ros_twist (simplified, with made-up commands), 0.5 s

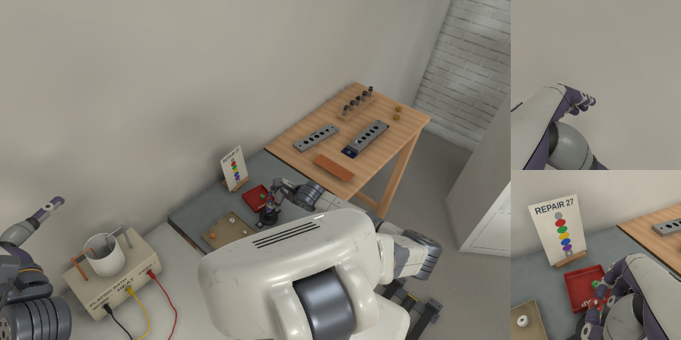R 412 -558 101, 49 28 -83, 49 -87 0, 5, tips 18 32 107, 18 60 108, 7 44 68, -10 41 60, -22 40 55. L 556 24 621, 51 -86 -3, -85 -50 -16, 96, tips 15 12 123, 21 -106 124, 4 -106 125, -13 -107 122, -28 -104 102. Base. Camera 22 145 1098, 37 -58 -73, -85 -53 0

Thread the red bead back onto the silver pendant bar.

right_twist: {linear: {x: 0.000, y: 0.000, z: 0.002}, angular: {x: 0.00, y: 0.00, z: 0.00}}
right_gripper: {position: 0.016}
right_thumb: {thumb_x: 0.000, thumb_y: -0.014, thumb_z: 0.002}
right_index: {index_x: -0.002, index_y: 0.021, index_z: 0.002}
right_middle: {middle_x: 0.000, middle_y: 0.000, middle_z: 0.008}
right_ring: {ring_x: 0.000, ring_y: 0.000, ring_z: 0.005}
right_little: {little_x: -0.001, little_y: -0.002, little_z: 0.004}
left_twist: {linear: {x: 0.000, y: 0.000, z: 0.000}, angular: {x: 0.00, y: 0.00, z: 0.00}}
left_gripper: {position: 0.096}
left_thumb: {thumb_x: 0.000, thumb_y: 0.000, thumb_z: 0.000}
left_index: {index_x: 0.000, index_y: 0.000, index_z: 0.000}
left_middle: {middle_x: 0.000, middle_y: 0.000, middle_z: 0.000}
left_ring: {ring_x: 0.000, ring_y: 0.000, ring_z: 0.000}
left_little: {little_x: 0.000, little_y: 0.000, little_z: 0.000}
cmd_vel: {linear: {x: 0.000, y: 0.000}, angular: {z: 0.000}}
